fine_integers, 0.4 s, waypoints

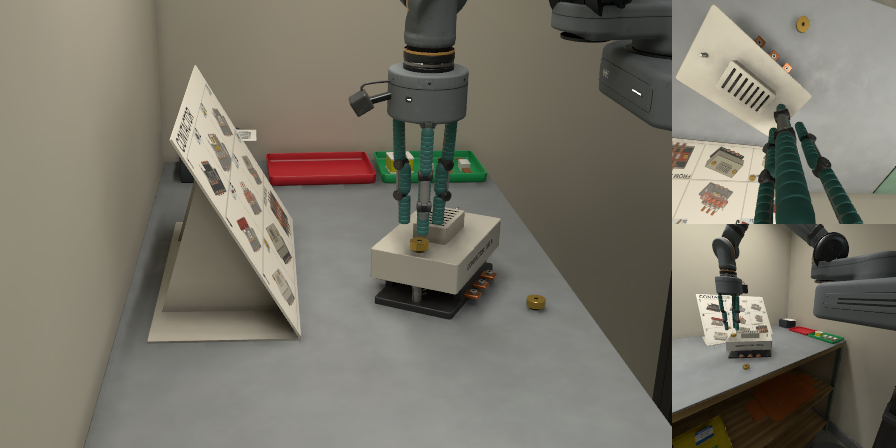R 499 269 981, 0 0 -100, -80 60 0, 36. Base. Camera 722 1446 1427, -9 -93 -36, -100 9 1
49858,26860,98109,14015,-28094,-40,3553,0,0,0

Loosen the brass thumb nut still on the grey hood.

50012,26758,95197,14115,-28079,-23,3554,-1,1,0
